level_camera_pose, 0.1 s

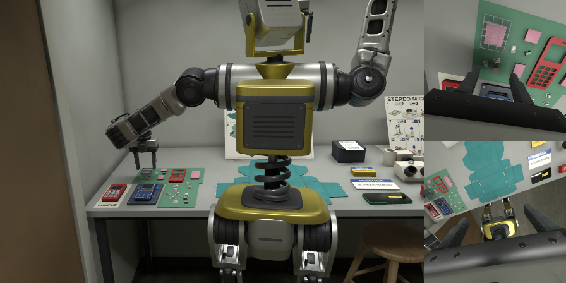R 257 34 1181, 0 100 0, 99 0 -17, 110. L -294 532 1321, 0 100 0, 100 0 -4, 58. Base. Camera 589, -1 31 95, 100 3 0
R564509545500600500599500483110 L427633580500600500600500496058 B500500500

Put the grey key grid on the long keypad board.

L424634591500600500600500496058
